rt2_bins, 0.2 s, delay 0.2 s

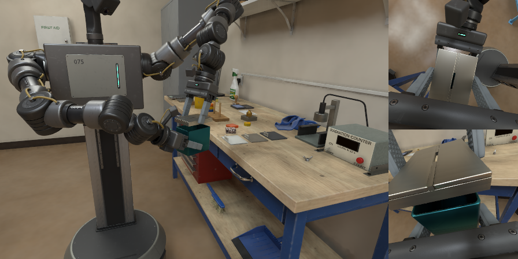R 452 296 82, -35 84 -42, 92 39 0, 70. L 449 304 171, 14 -34 -93, -92 -39 0, 74. Camera 1173 67 370, -90 30 -30, 31 95 1

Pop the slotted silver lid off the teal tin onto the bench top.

0 128 128 128 128 128 128 116 128 147 128 128 128 147 107
